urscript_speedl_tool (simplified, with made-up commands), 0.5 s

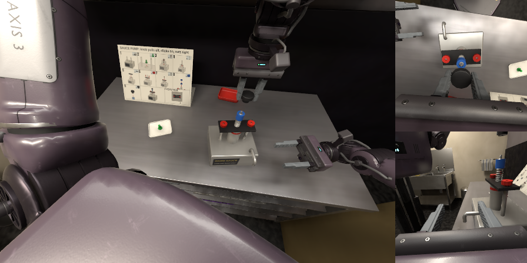R 279 423 214, -100 4 -5, -5 0 100, 64. L 144 271 327, 1 100 0, -99 0 10, 36. Base. Camera 605, 0 81 59, 100 0 0

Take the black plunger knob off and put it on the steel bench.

right: speedl(in_tool([0.000, 0.001, 0.000, 0.00, 0.00, 0.00]), a=5)
right: rq_move(107)
left: speedl(in_tool([0.003, 0.008, -0.011, 0.00, 0.00, 0.13]), a=5)
left: rq_move(209)
set_base([0.000, 0.000, 0.000])
